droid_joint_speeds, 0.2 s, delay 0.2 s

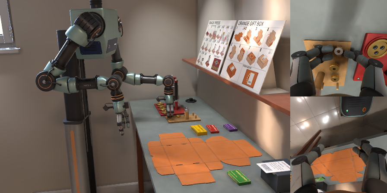R joints -45 6 137 4 -84 -85, 215 -249 127, 14 0 -99, 0 100 0, 74, tips 0 -46 145, 12 45 147, -12 45 147. L joints -1 5 87 4 -87 -76, 409 270 22, 0 1 -100, -24 97 1, 24, tips 0 21 129, 12 -20 131, -12 -20 131. Torso joints 937. Base. Camera 513 -1608 645, -13 96 -25, 99 13 -4

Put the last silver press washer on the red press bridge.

[0.00, 0.00, 0.00, 0.00, 0.00, 0.00, 0.41, 0.000, 0.000, 0.000, 0.000, 0.000, 0.000, 0.000, 0.000, 0.000, 0.00, 0.00, 0.00, 0.00, 0.00, 0.00, 0.92, 0.000, -0.005, 0.000, 0.000, 0.021, 0.000, 0.000, 0.021, 0.000, 0.000, 0.000, 0.000, 0.00]
